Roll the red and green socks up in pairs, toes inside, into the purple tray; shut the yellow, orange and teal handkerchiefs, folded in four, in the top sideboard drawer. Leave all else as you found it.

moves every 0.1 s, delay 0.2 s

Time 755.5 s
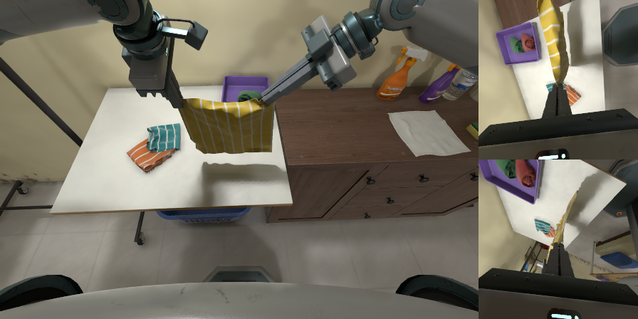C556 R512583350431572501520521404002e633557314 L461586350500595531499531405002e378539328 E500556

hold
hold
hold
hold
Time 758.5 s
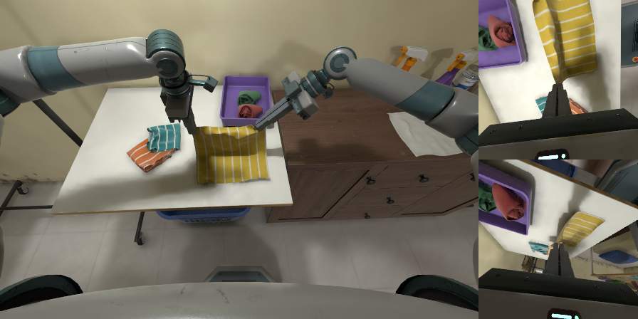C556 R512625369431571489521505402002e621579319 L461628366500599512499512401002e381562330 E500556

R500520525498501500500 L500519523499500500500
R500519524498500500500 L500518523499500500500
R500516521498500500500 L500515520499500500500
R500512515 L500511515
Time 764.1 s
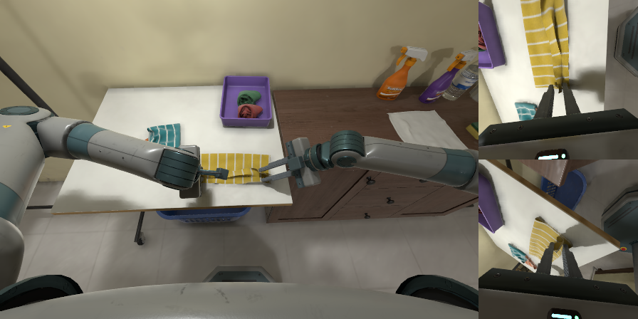C556 R516649337435574517523540412022e638590296 L465649338497589546506546412022e385585326 E500556

R505490489499499499500 L501492490495505500500
R508483487496498497500 L500487488493506499505
R513477491492496495500 L497481491491505499500
R516476495488494492505 L494479497490503500500
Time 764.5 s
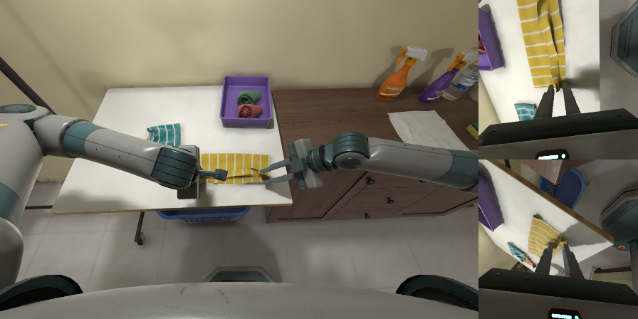C556 R517646334436575515524539411025e640588295 L465647335499591542502542409022e383583326 E500556

R516476499488491489500 L490479502489501500497
R515478501490488487500e488471530 L489480505489500500496
R513481503494486486500e484473532 L487481507489500500500
R513483504496485485503 L486482507489500500500
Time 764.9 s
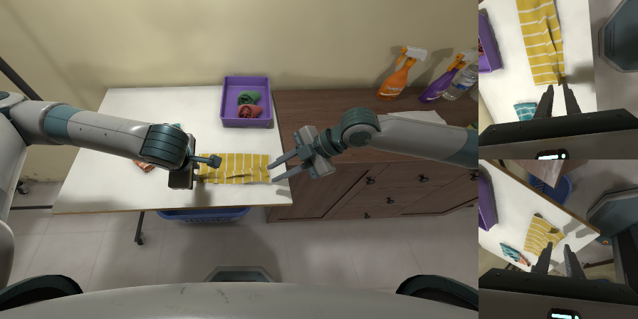C556 R523639333444583499536524410030e639578301 L462640335500595530499530405023e378574326 E500556

R511485506497484485500 L486483509489500500500
R510487508498485485500 L486485509489500500497
R508490508499487487500 L488488509490500500500
R505493506499490489500 L490491507493500500500
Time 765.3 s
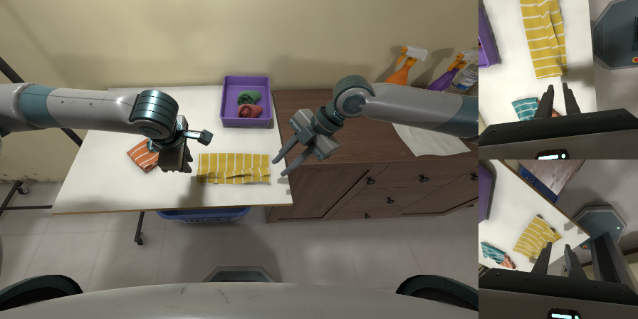C556 R528633336463592486557511419033e632570312 L457634339500599516499516401020e373567324 E500556

R503496503 L494494504496500499500
R501498500500497497504
R501499499500499499500
hold
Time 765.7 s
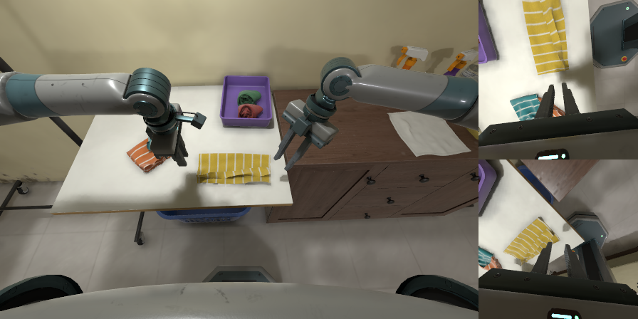C556 R529632337471594483563506423033e628567317 L455632340501599510499510401020e371564322 E500556

R500499499500500500497
hold
hold
hold
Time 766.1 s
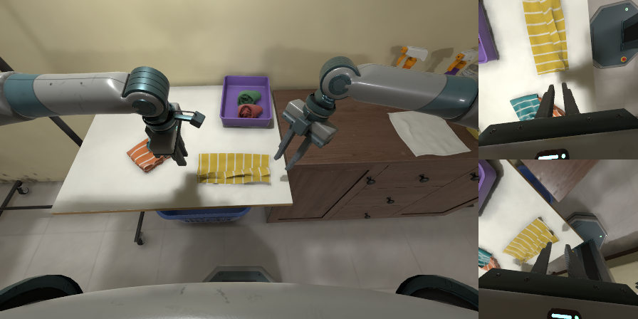C556 R529632337471594483564505423034e627567317 L455632341501599511499511401020e371564322 E500556

R500500501501496499500 L501499500500500501500
R500500502502492499497 L503500501499500501503
R499500504504486498507 L505500503
R499499505506482497497 L506500504499500500494
R499499505507479497500 L507499504499500500500
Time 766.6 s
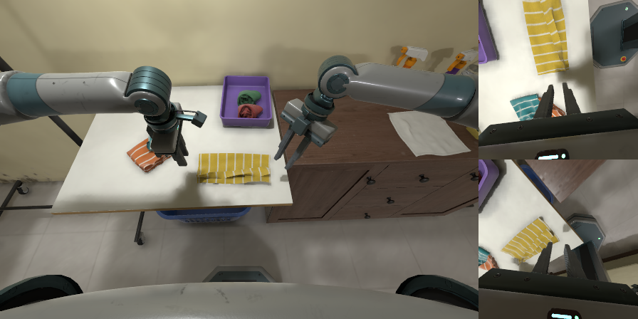C556 R529632338474595482570506429031e626567319 L456632341500600510499510400023e372564323 E500556

R499499505507478497500 L507500504499500500500
R498500505506478496500 L507500503499500500500e508497506
R498500506506478496495 L507500503499500500500
R498500505506478496500 L507500504499500500500
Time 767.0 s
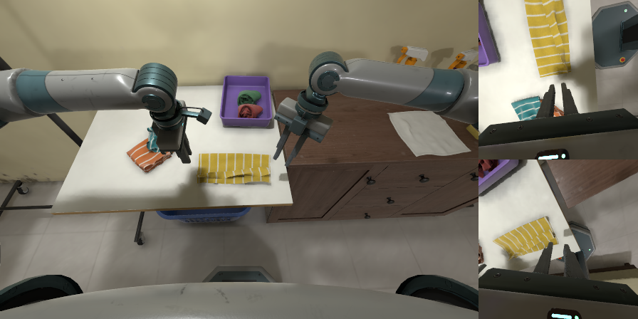C556 R528632340483597484588508453022e621566323 L459633343500600508499508400017e375565325 E500556

R498500505507478497500 L507501504499500500496
R498500505507478497500 L507501504498500500500
R497499505507478497495 L508501503
R497499505507478497500 L508500503
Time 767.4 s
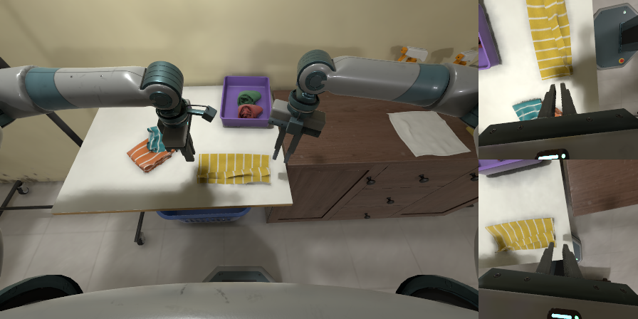C556 R528633342489599488597507475023e616565326 L461633344500600506499506400013e377564327 E500556

R497500504507478497500e487493509 L508501502499500500500
R497501504506478496500 L507501502
R497501504506478496496 L507501502499500500497
R497500504506478497500 L508501502499500500500
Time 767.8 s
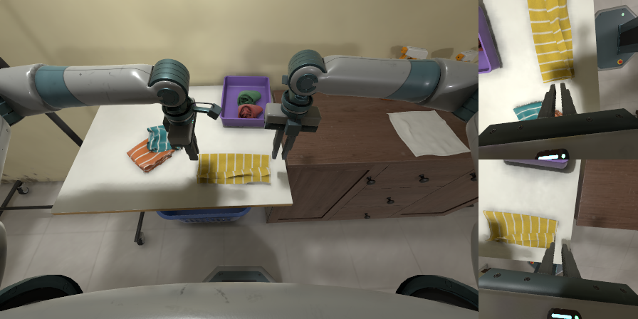C556 R527633344496600494600504503018e612562330 L464634346500600505499505400013e380565329 E500556

R497500504505478498500 L508501502498500500500
R496500504503477499500 L508501502
R496501505501477500496 L508501502498500500500
R496502505500477501500 L508502501498500500500
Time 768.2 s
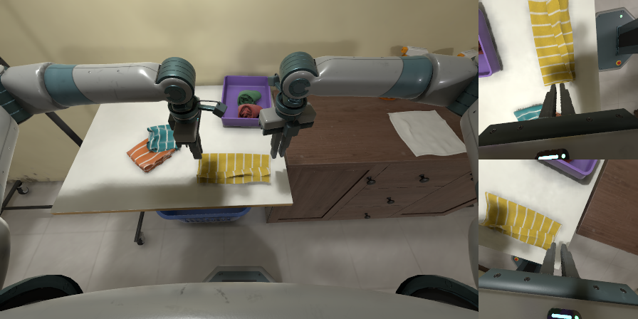C556 R526633346500600499595501530014e609561332 L466634347499600503499503400010e383565330 E500556

R496502504499477501500 L507502501498500500503
R496502504499477501500 L507502501498500500503
R495503505499477501500 L507502501498500500494
R494504505499477501500 L507503501
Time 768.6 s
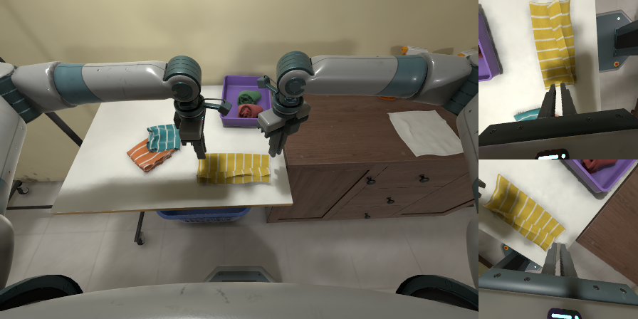C556 R524634348499600498583502555009e608561332 L469635348499600500499500400013e386566332 E500556

R494504505499477501503 L508503501498500500500
R494505504500477501503e492499504 L508504501
R493505504500477501497 L508504501498500500495
R493506503500477501500 L508505500498500500500
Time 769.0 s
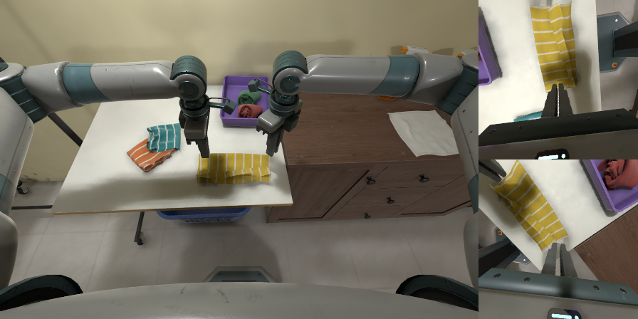C556 R522636350499600496564504576009e606562333 L471637348499600498499498400004e389567333 E500556

R492507503499477501491 L508506500498500500500
R492508502499477500500 L508507500
R492509502499477500500 L509508500498500500500
R492510501499477501500 L509508500
